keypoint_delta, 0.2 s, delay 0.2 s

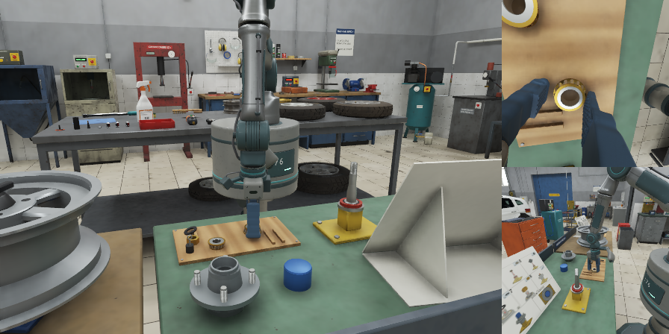R 4 390 841, 0 99 16, -1 -16 99, 54. Base. Camera 418, 0 27 96, 100 0 0

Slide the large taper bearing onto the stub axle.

R499500499500493544501506459
